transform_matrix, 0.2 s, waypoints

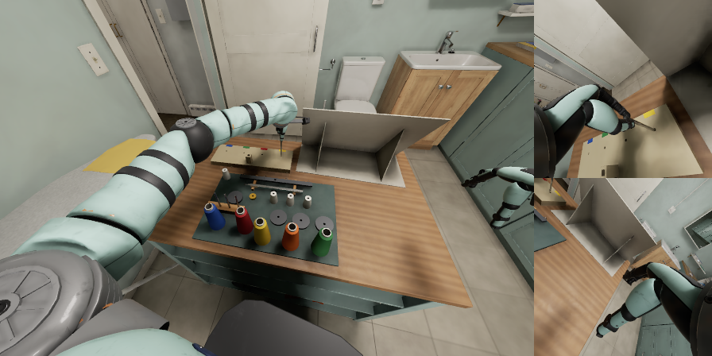R 488 -292 233, 0 0 -100, 99 15 0, 81, tips 13 -10 103, 18 89 104, 3 90 105. L 721 214 127, 0 0 -100, -89 -46 -1, 0, tips 13 -31 105, 13 -47 106, 5 -37 61. Base. Camera 142 30 559, 61 27 -74, 36 -93 -5
right matrix: -0.154 0.988 0.003 0.488 0.988 0.154 0.001 -0.292 0.000 0.003 -1.000 0.233; gripper: 0.081; thumb: 0.013 -0.010 0.103; index: 0.018 0.089 0.104; middle: 0.003 0.090 0.105
left matrix: 0.461 -0.887 0.005 0.721 -0.887 -0.461 0.003 0.214 0.000 -0.006 -1.000 0.127; gripper: 0.000; thumb: 0.013 -0.031 0.105; index: 0.013 -0.047 0.106; middle: 0.005 -0.037 0.061
base: 0.000 0.000 0.000

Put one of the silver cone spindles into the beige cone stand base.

right matrix: -0.154 0.988 0.003 0.488 0.988 0.154 0.000 -0.292 -0.001 0.003 -1.000 0.233
left matrix: 0.461 -0.887 0.005 0.721 -0.887 -0.461 0.003 0.214 -0.001 -0.005 -1.000 0.125; thumb: 0.013 -0.033 0.104; index: 0.013 -0.045 0.105; middle: 0.005 -0.037 0.060
